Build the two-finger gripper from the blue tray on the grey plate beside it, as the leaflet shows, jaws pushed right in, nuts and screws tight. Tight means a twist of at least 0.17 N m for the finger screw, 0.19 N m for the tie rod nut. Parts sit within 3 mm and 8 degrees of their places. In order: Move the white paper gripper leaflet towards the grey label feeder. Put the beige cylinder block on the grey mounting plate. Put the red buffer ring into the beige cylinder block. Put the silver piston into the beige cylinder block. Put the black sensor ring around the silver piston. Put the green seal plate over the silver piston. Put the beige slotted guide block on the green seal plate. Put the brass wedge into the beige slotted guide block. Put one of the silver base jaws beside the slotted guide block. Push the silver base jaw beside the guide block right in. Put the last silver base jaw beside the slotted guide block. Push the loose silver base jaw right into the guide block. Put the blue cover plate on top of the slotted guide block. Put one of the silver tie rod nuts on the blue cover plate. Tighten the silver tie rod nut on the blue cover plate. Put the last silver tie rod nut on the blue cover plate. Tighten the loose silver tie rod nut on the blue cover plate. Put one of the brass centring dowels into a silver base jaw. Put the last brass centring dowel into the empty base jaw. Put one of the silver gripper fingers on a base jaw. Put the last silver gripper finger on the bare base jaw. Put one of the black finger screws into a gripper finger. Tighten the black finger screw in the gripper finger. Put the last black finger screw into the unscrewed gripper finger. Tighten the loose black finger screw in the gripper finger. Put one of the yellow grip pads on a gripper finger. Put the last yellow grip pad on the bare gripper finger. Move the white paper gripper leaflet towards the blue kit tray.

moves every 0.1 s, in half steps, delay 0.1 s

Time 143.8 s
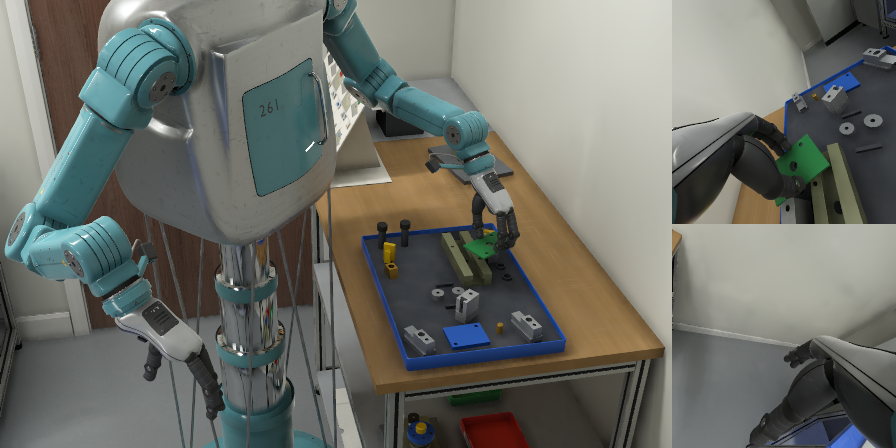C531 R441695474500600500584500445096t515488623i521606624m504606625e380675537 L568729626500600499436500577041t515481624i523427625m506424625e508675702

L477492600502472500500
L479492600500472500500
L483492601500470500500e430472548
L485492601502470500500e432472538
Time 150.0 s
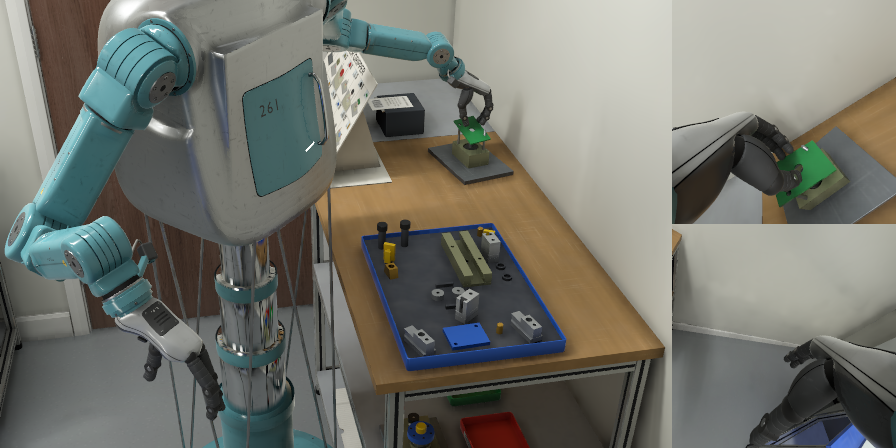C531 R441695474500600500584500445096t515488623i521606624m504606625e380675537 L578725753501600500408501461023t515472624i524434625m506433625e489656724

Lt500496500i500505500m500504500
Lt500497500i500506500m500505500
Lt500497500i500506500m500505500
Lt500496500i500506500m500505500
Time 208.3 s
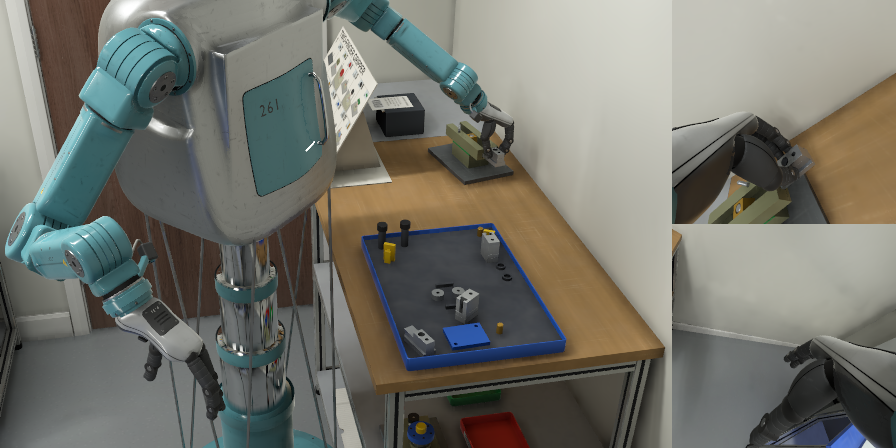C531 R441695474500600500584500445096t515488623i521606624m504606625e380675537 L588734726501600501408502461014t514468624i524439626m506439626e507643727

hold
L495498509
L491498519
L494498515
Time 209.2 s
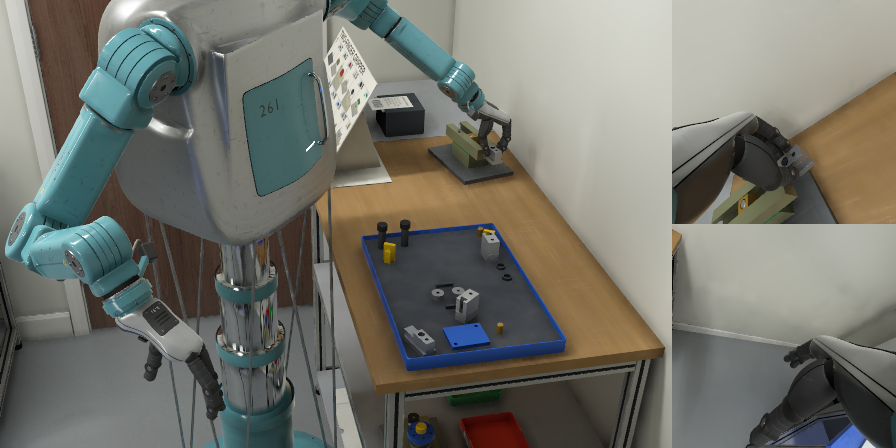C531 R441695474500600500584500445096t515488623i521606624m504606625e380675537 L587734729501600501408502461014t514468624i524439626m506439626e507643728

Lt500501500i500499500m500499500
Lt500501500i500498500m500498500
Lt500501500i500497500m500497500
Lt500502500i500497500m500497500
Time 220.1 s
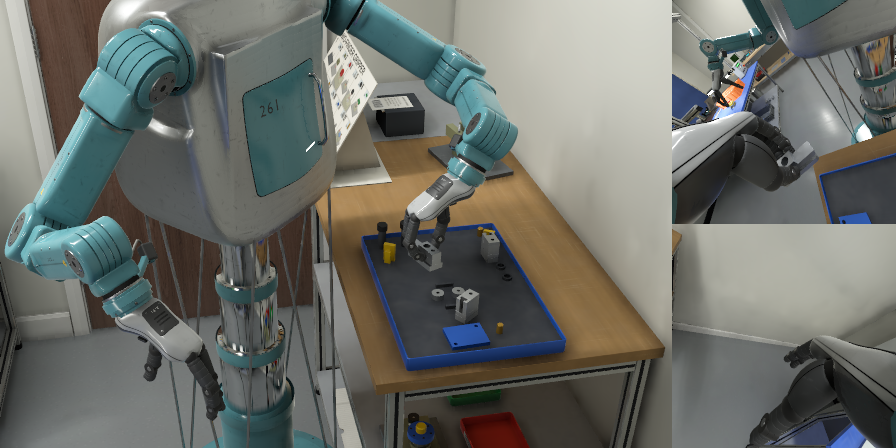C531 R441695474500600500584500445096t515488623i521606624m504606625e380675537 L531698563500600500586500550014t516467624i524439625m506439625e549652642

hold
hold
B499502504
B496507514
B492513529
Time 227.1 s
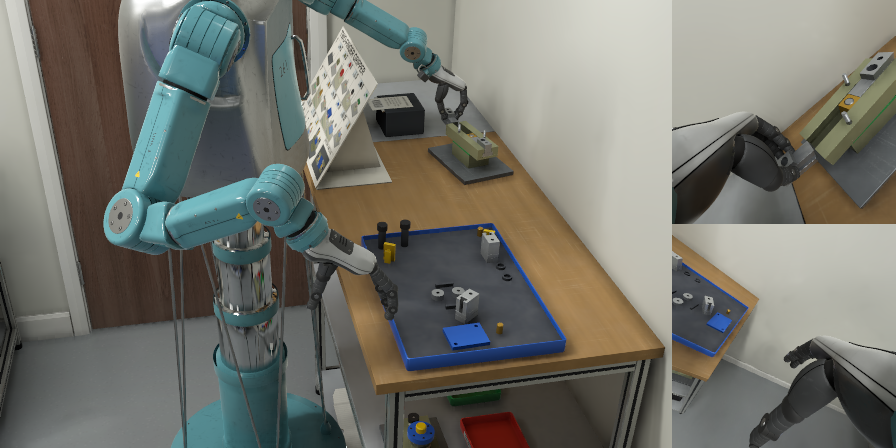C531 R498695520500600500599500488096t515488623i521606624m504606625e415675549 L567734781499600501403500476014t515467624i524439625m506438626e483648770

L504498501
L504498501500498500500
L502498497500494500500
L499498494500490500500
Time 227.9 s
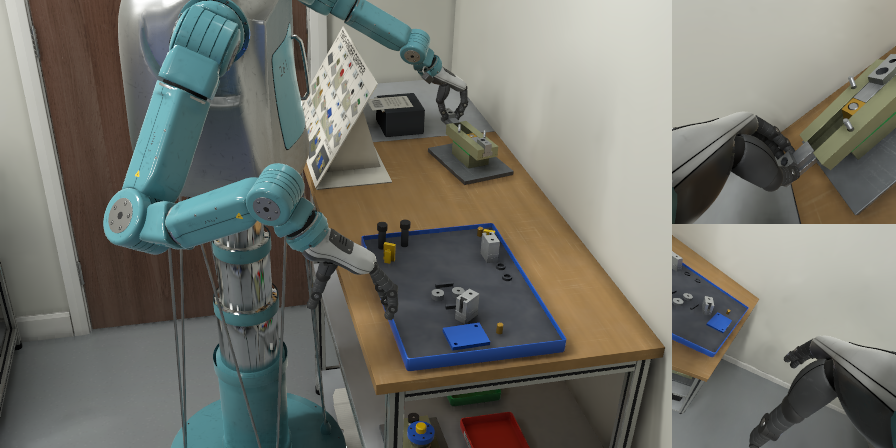C531 R498695520500600500599500488096t515488623i521606624m504606625e415675549 L567734780500600500407500464014t515467624i524439625m506438626e483648770

L497500491500492500500
hold
L498498499
hold
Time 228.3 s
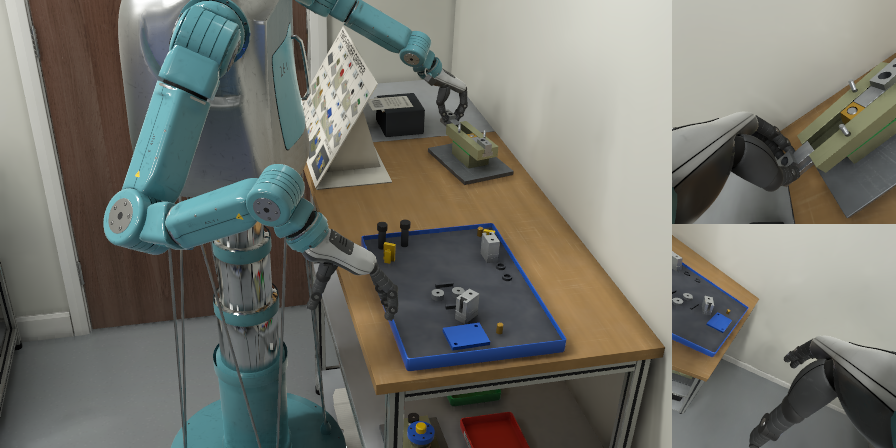C531 R498695520500600500599500488096t515488623i521606624m504606625e415675549 L567734779500600500408500461014t516467624i524439625m506438626e482649769

hold
L504496491
L508496481
hold
L502498494
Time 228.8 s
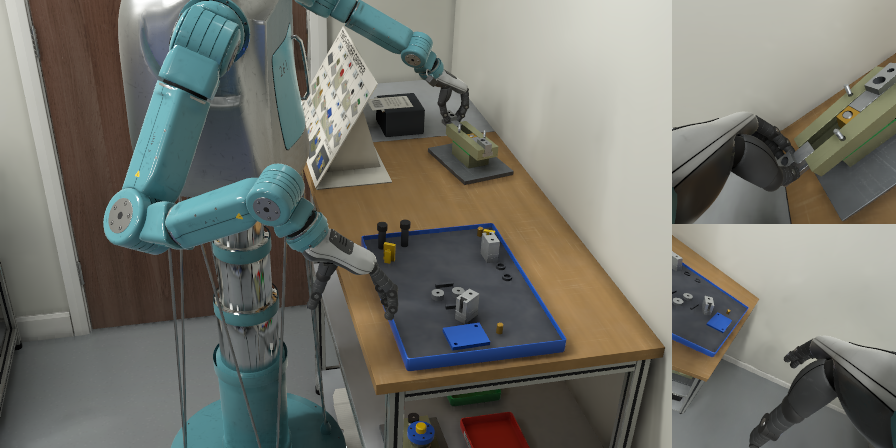C531 R498695520500600500599500488096t515488623i521606624m504606625e415675549 L568734776500600500408500461014t516467624i524439625m506438626e483650769

hold
hold
L500498500t501493498i499504499m500504499
Lt499500500i500501500m500501500
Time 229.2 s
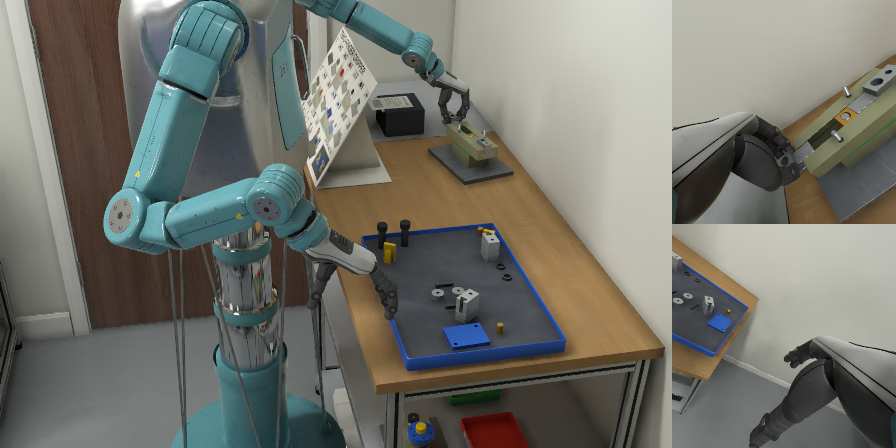C531 R498695520500600500599500488096t515488623i521606624m504606625e415675549 L568734776500600500408500461014t516467624i524438625m506438626e483650769

Lt500501500i500499500m500499500
Lt500501500i500498500m500498500
Lt500501500i500497500m500497500
Lt500502500i500497500m500497500
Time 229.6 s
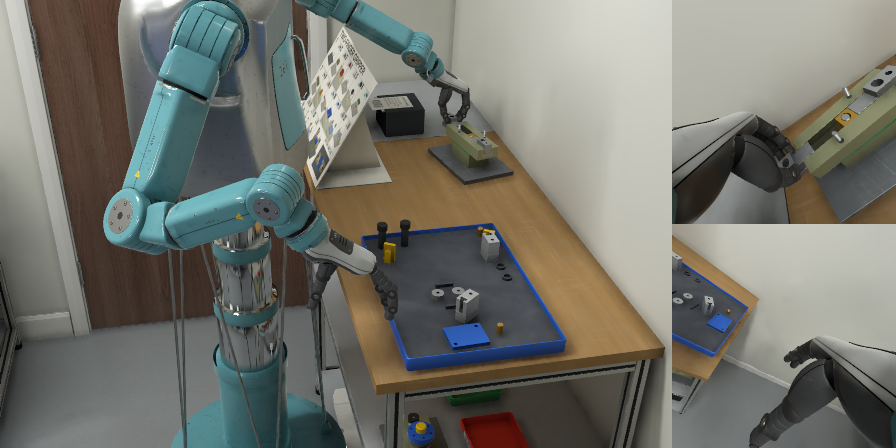C531 R498695520500600500599500488096t515488623i521606624m504606625e415675549 L568734776500600500408500461019t515470624i524436625m506436626e483650769

Lt500508500i500493500m500492500
Lm500493499
Lm500496499
hold
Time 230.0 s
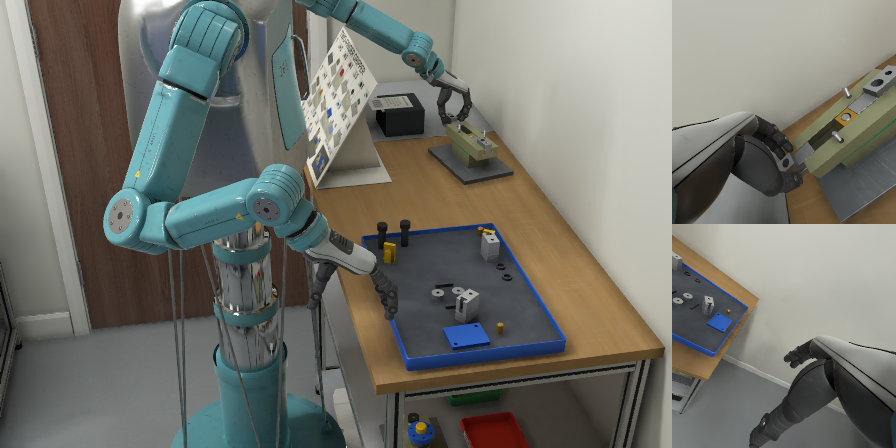C531 R498695520500600500599500488096t515488623i521606624m504606625e415675549 L568734776500600500408500461033t515477624i524430625m506429625e483650769

hold
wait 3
L496500512
L486502534
L487504550498502499500
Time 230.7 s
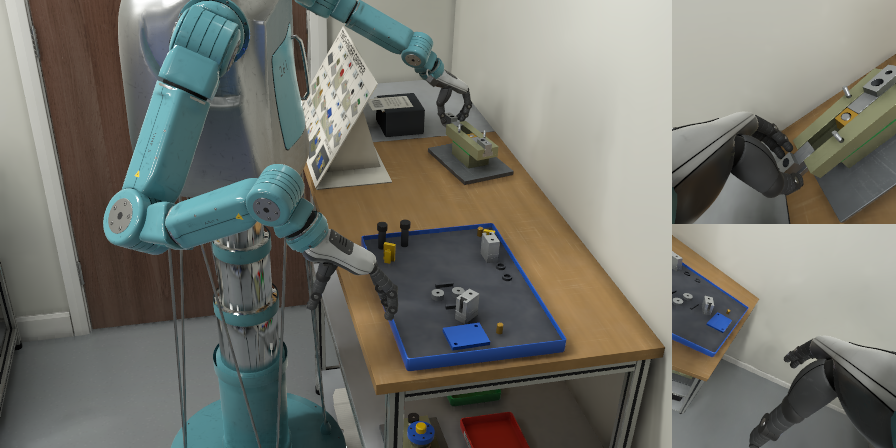C531 R498695520500600500599500488096t515488623i521606624m504606625e415675549 L568734777500600500408500461033t515477624i524429626m506429625e483649769

L501504554
L519500540
L526498511
L529498483
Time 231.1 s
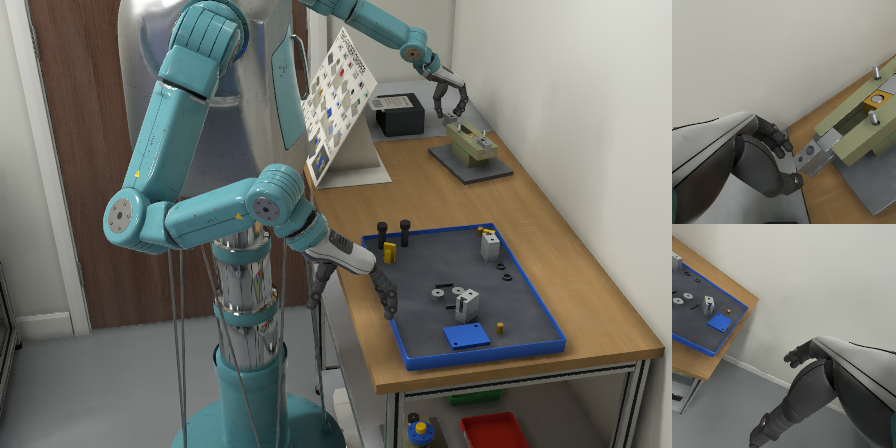C531 R498695520500600500599500488096t515488623i521606624m504606625e415675549 L569735787500600499407500462033t515478624i524429626m506429625e485649768

L523500467
L520500458
L518500457501500498500
L516500463
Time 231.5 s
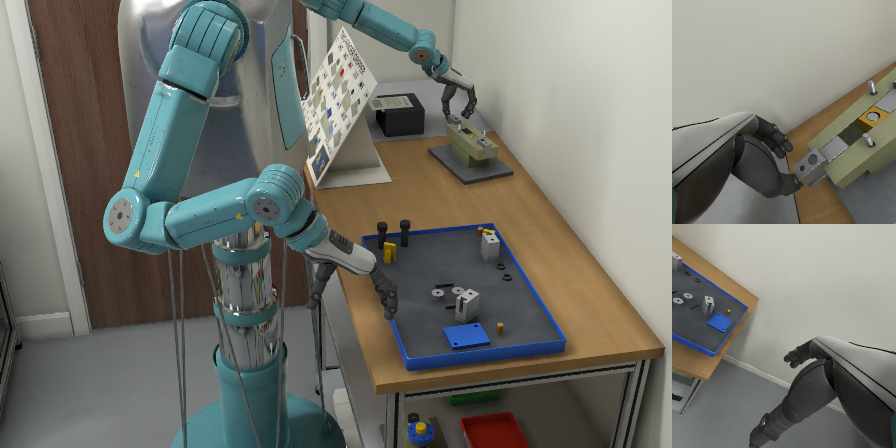C531 R498695520500600500599500488096t515488623i521606624m504606625e415675549 L573734782500600499407500462034t514478624i524429626m506429625e487651766

L510500475t502500500
L506500487
hold
Lt501499500
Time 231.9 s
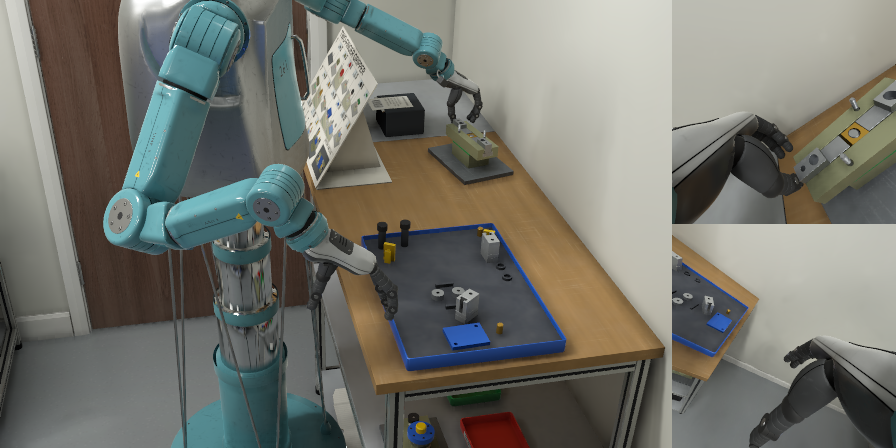C531 R498695520500600500599500488096t515488623i521606624m504606625e415675549 L575734776501600500407501462034t515478624i524429626m506429625e488652764

Lt501499500
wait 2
L497500505t501505500i499494500m500494500
L495496511t501512500i499489500m500489500
L496474509t500517500i500485500m500485500
L497452500500502500500t499512500
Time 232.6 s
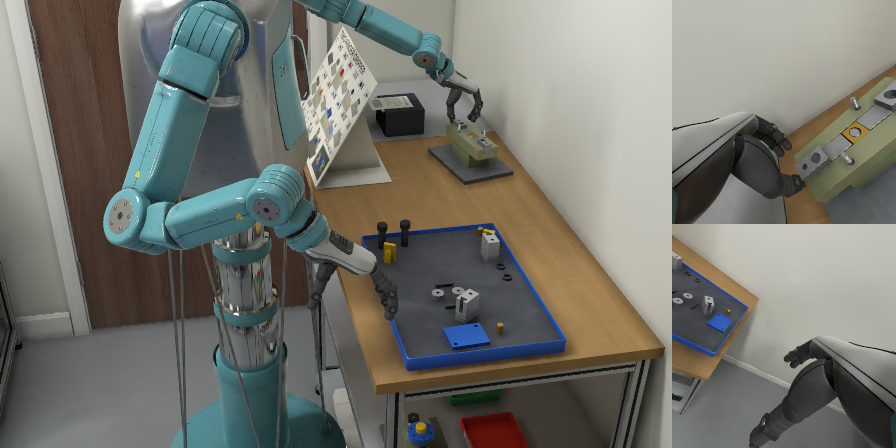C531 R498695520500600500599500488096t515488623i521606624m504606625e415675549 L575734777501600500407501462044t516483625i524424626m506423625e488652765

L496438475500508500500t499505500
L493440444499516502500
L488462409499526502500e486472520
L484484387500534500500e494488508
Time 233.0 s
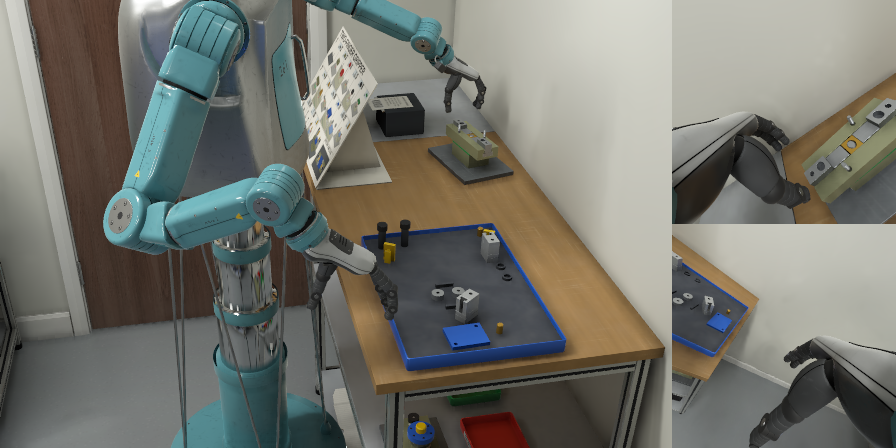C531 R498695520500600500599500488096t515488623i521606624m504606625e415675549 L574723772501600500405501468066t515494625i524413626m506413625e484645770

L484496377500536500500e500502500
L483498374499536502500
L483498374499538502500
L485498375500538500500
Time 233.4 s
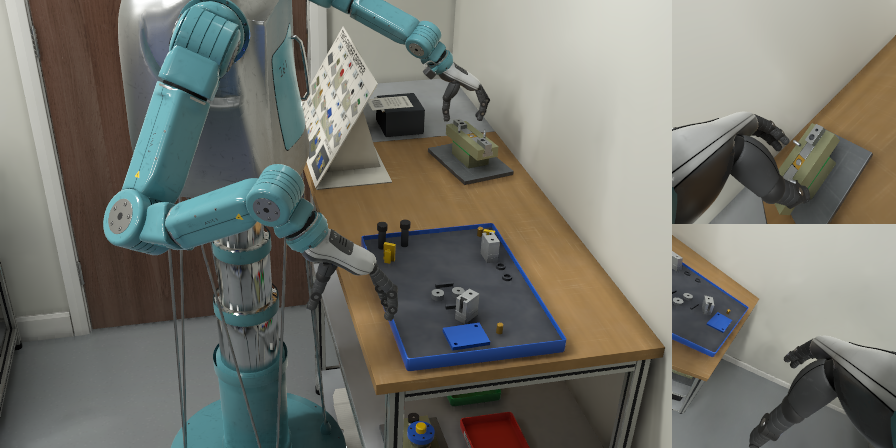C531 R498696520500600500599500488096t515488623i521606624m504606625e415676549 L571721747500600500400500492066t515494625i524413626m506413625e484645771

L484500377500536500500
L485500375498536499500
L484500377497538500500
L484500377499538502500
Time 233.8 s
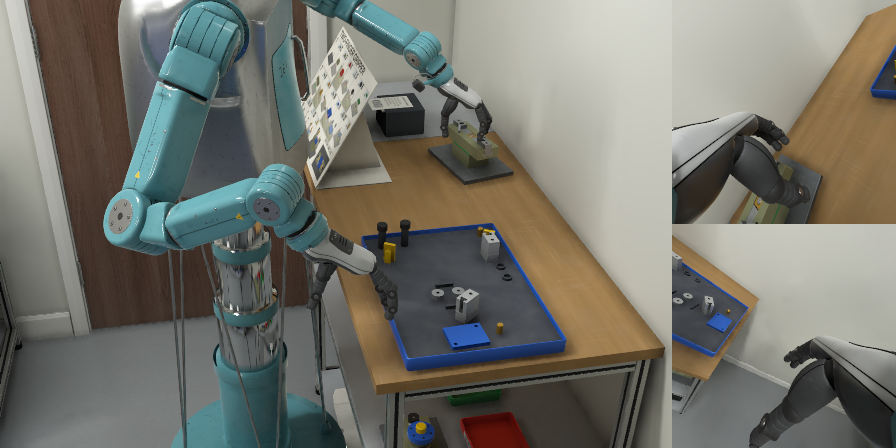C531 R498695520500600500599500488096t515488623i521606624m504606625e415676549 L567720720501600500402501519066t515494625i524413626m506413625e487650766

L484502377500536500500e537526457
L483502374500536500500
L485502375500536500500
L485504375500536500500
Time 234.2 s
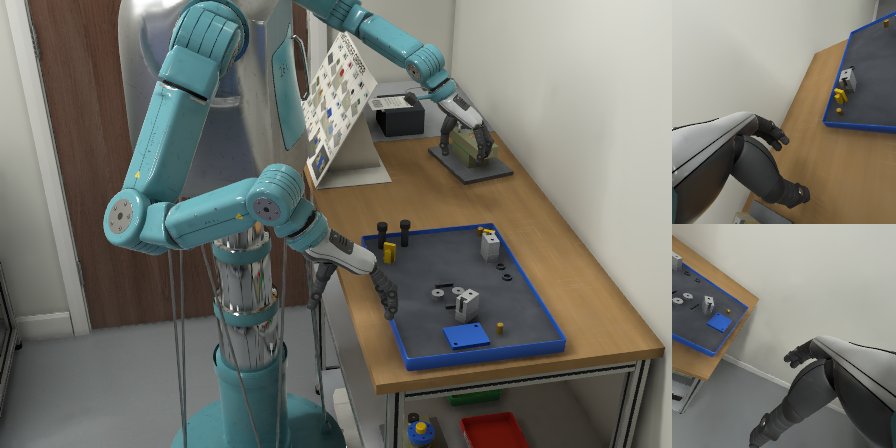C531 R498695520500600500599500488096t515488623i521606624m504606625e415676549 L564721694501600500411500545066t515494625i524413626m506413625e494656758

L484504377500536500500
L484504377499536502500
L485504382500536500500
L485504392498532499500e536506430
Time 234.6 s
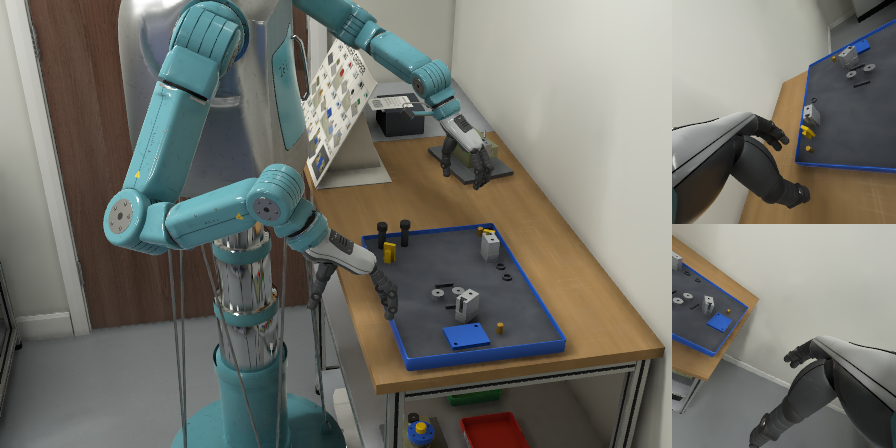C531 R498695520500600500599500488096t515488623i521606624m504606625e415676549 L560722664500600500428500570066t515494625i524413626m506413625e505662739

L489504417498524499500
L493504447500516500500
L496504475500508500500
L499502492
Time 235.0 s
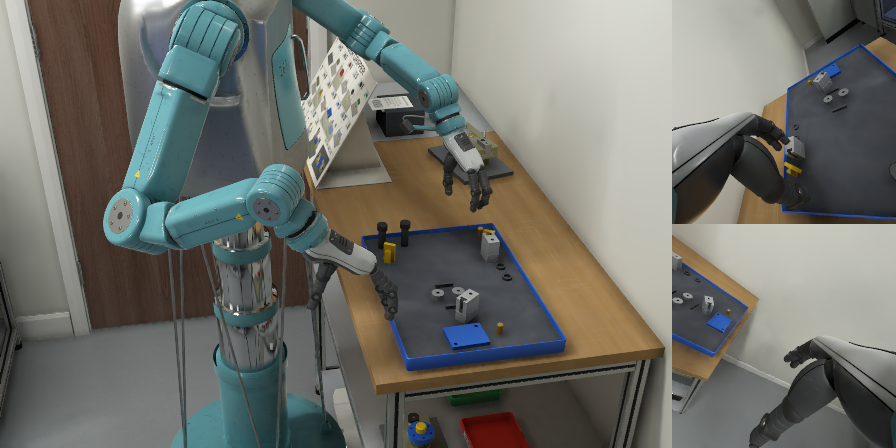C531 R498695520500600500599500488096t515488623i521606624m504606625e415675550 L558723649501600500440500580066t515494625i524413626m506413625e509662731

hold
hold
hold
B501498496
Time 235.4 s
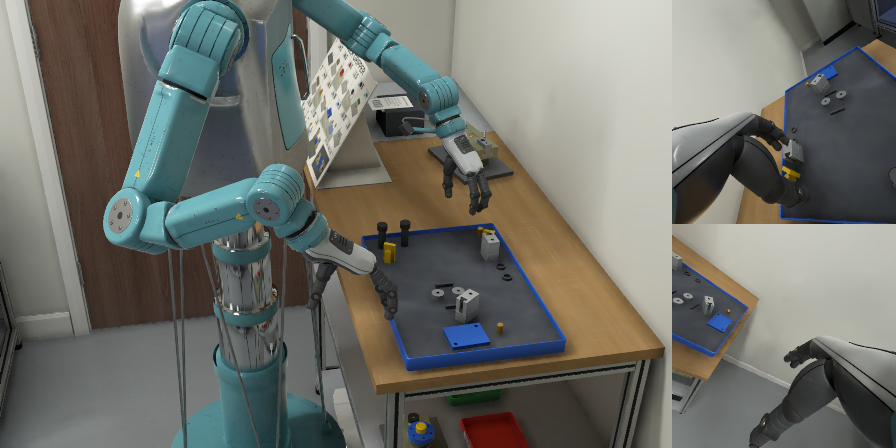C531 R498695520500600500599500488096t515488623i521606624m504606625e415675550 L558723648501600500441500580066t515494625i524413626m506413625e509663730

B504492485
B507484469
B510477454
B512471443
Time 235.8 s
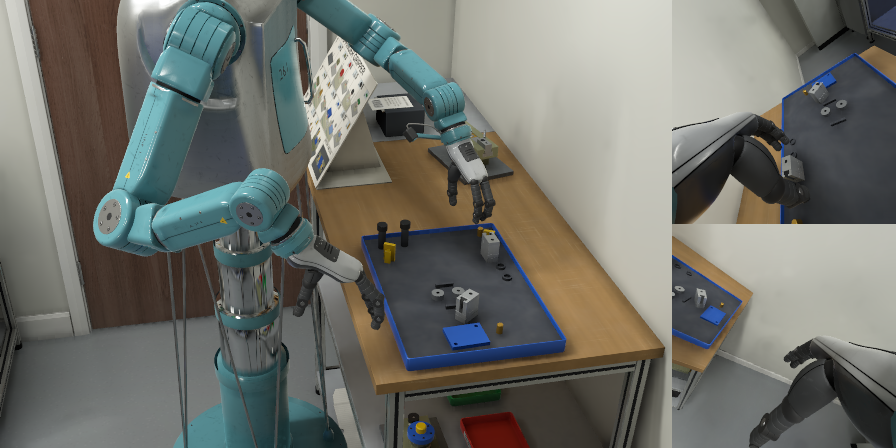C531 R491695512500600500598500481096t515488623i521606624m504606625e412675547 L559723636501600500446501584066t515494625i524413626m506413625e514663724

B514467436
B514466433
B514467434
B513469439
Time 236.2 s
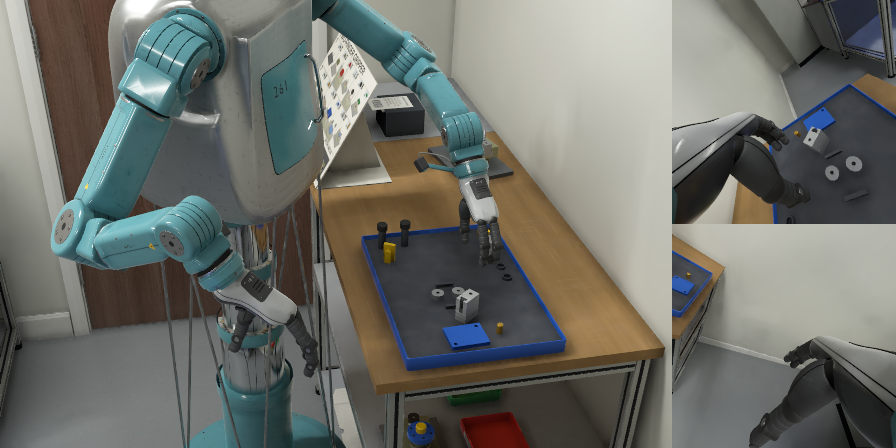C531 R463696486500600500592500460096t515488623i521606624m504606625e392675539 L558723592501600500466500594066t515494625i524413626m506413625e534663685

B511474449
B508481462
B504489477
hold
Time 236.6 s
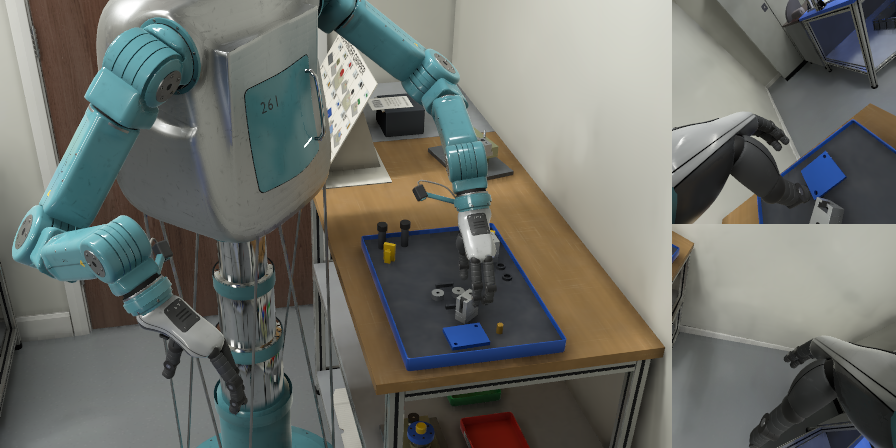C531 R446696475500600501586500449096t515488623i521606624m504606625e383675536 L552723569501600500477500597066t515494625i524413626m506413625e540663666

hold
hold
hold
hold
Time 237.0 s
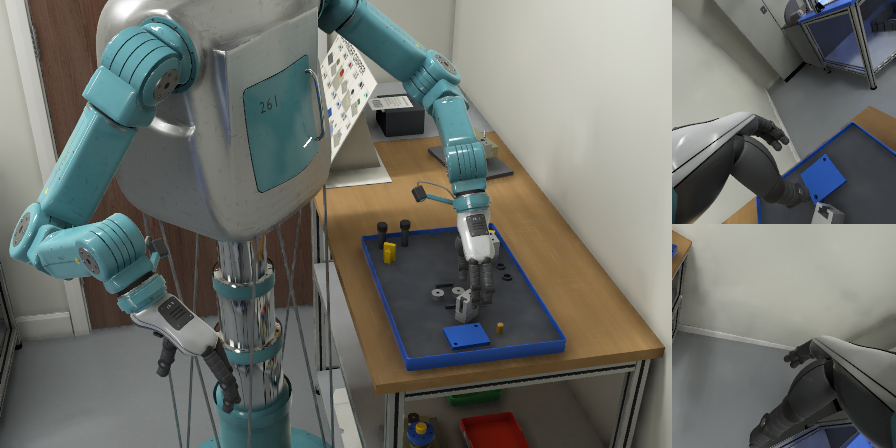C531 R445695476500600500586500449096t515488623i521606624m504606625e382675536 L552723569501600500478501598066t515494625i524413626m506413625e541663664

hold
hold
L500506500
L500518500
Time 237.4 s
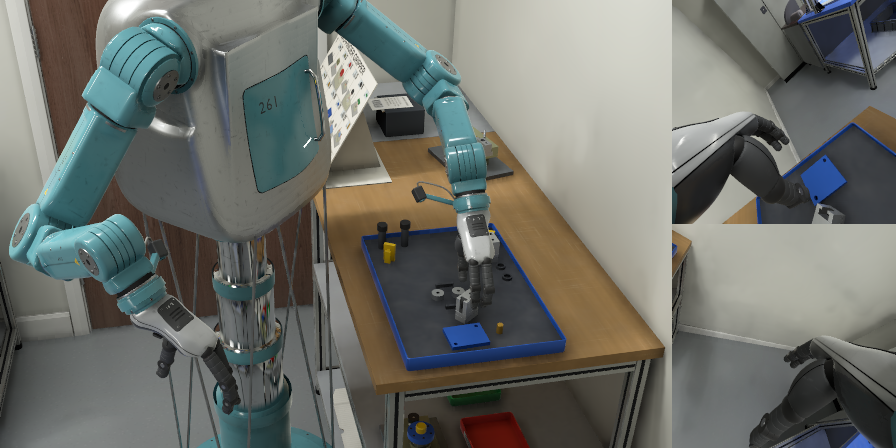C531 R445695476500600500586500449096t515488623i521606624m504606625e382675536 L552723569501600500478501598066t515494625i524413626m506413625e540663664

L500550500
L500578500
L498576502500500502500
L500552502
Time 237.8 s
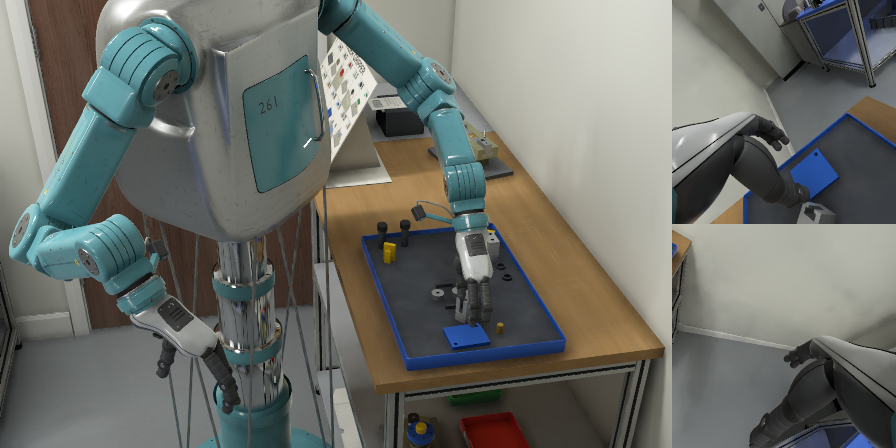C531 R445695476500600500586500449096t515488623i521606624m504606625e382675536 L552736569500600500478500598066t515494625i524413626m506413625e537667661

L500526500500500500500
L500510500
hold
hold
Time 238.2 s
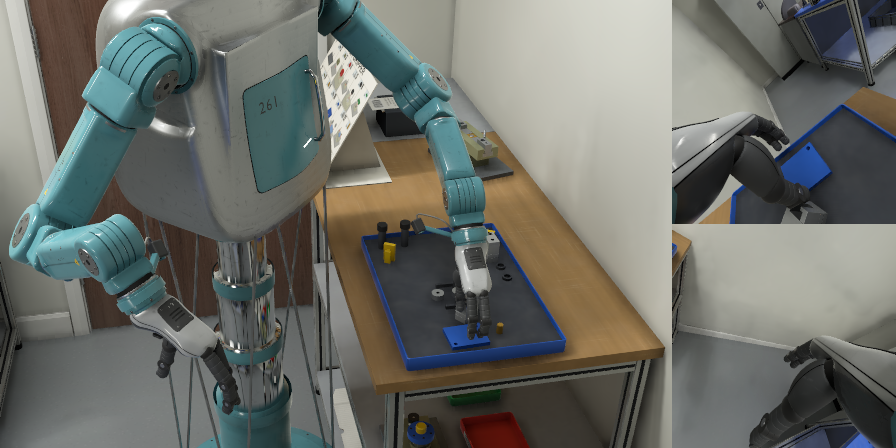C531 R445695476500600500586500449096t515488623i521606624m504606625e382675536 L552740569500600500478500598066t515494625i524413626m506413625e536668660

hold
Le494506499
Le482520500
Le467530500
L500500500e462534499
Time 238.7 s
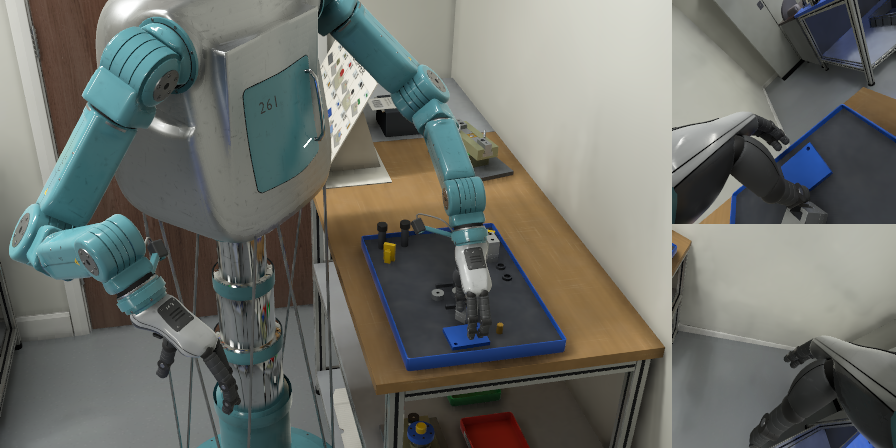C531 R445696476500600500586500449096t515488623i521606624m504606625e382675536 L552740569500600500478500598066t515494625i524413626m506413625e532671660

Le460534496
Le459532492
Le455530489
Le456528485
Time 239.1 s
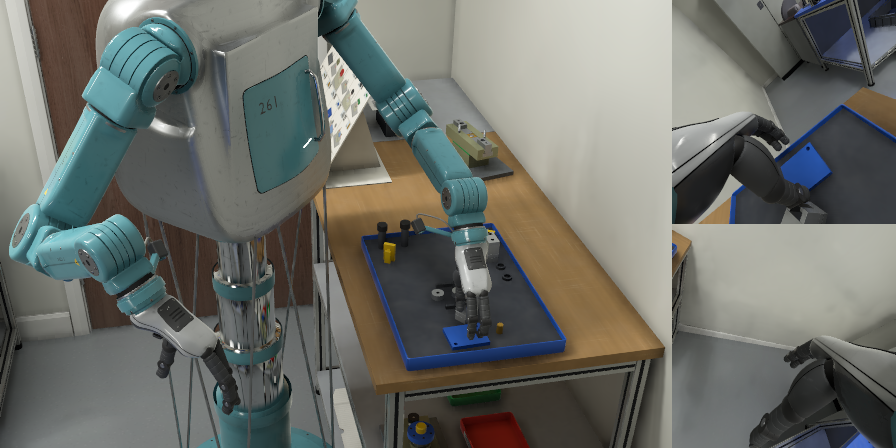C531 R445695476500600500586500449096t515488623i521606624m504606625e382675536 L552740569500600500478500598066t515494625i524413626m506413625e526676659

Le467520490
hold
hold
hold
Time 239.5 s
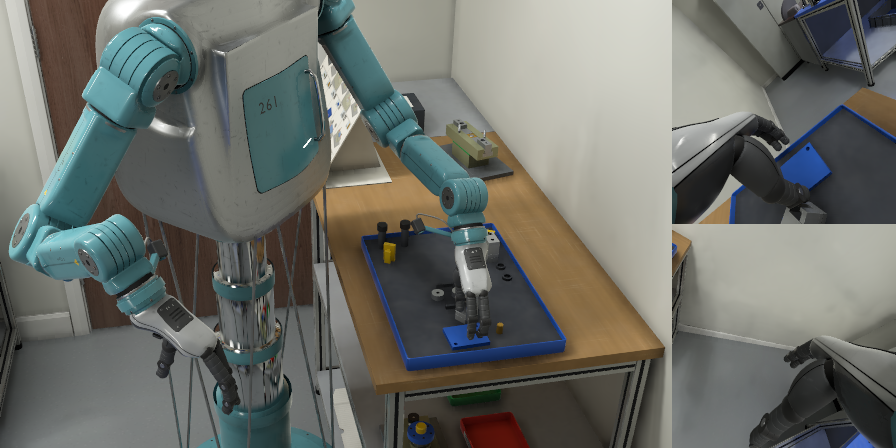C531 R445695476500600500586500449096t515488623i521606624m504606625e382675536 L552740569500600500478500598066t515494625i524413626m506413625e519680657

L496516501i500501500m500501500
L493532503500502500500
L493536503
L498530502
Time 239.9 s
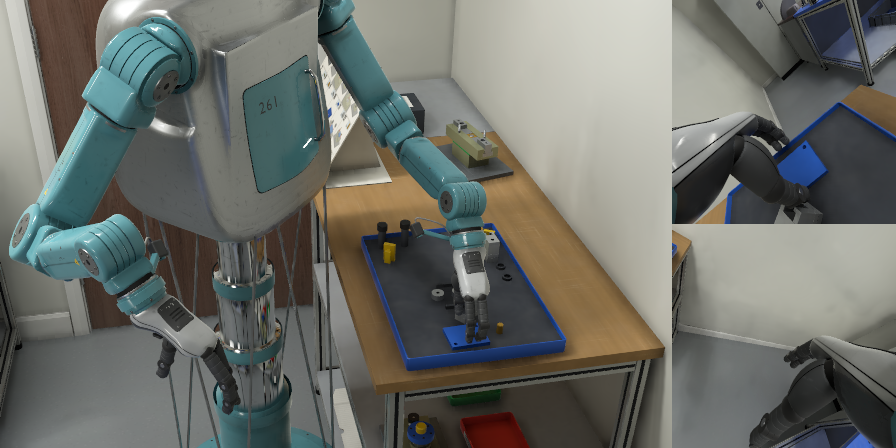C531 R445695476500600500586500449096t515488623i521606624m504606625e382675536 L551744569500600500479500598065t515493625i524414626m506413625e518681657

L498522500
L500514500
L500508500
hold
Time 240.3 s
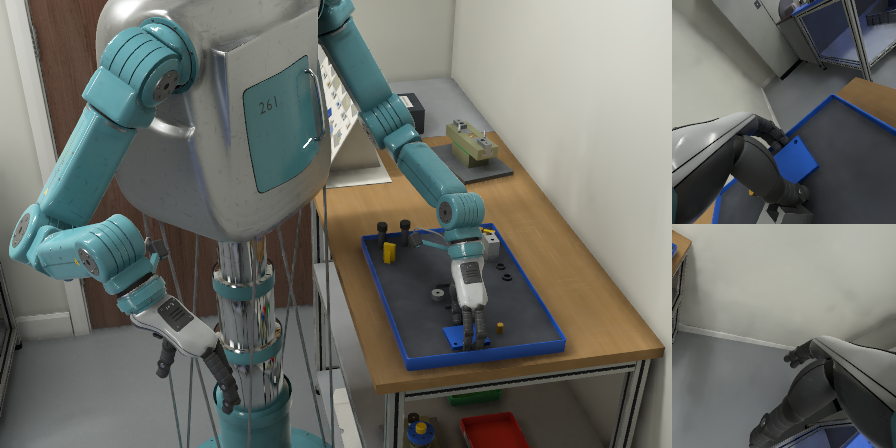C531 R445695476500600500586500449096t515488623i521606624m504606625e382675536 L551748569500600499479500598065t515494625i524414626m507414625e518681656

Lt500499500
Lm500498501
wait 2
L500506502502500500500t500495500i500504500m500505500
hold
Li500505500
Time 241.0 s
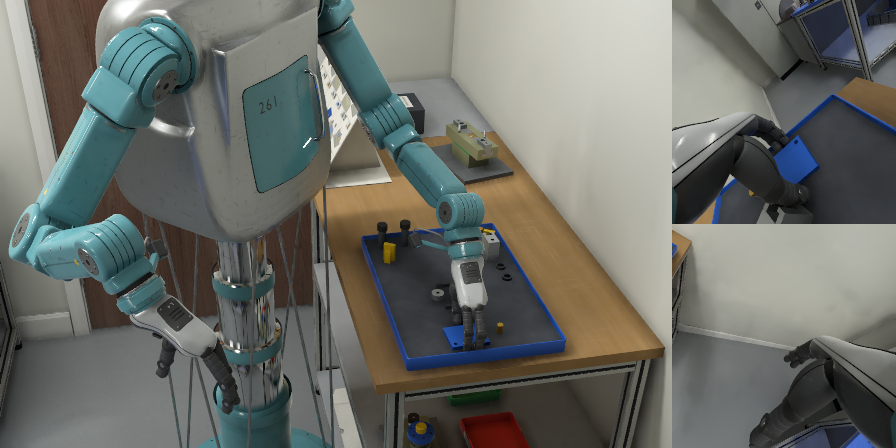C531 R445695476500600500586500449096t515488623i521606624m504606625e382675536 L551747569500600499479501598063t515493625i524415626m507415625e518681656

Lt500495500i500505500m500505500
Li500505500m500505500
Li500505500m500505500
Lt500499500i499500500m500501500
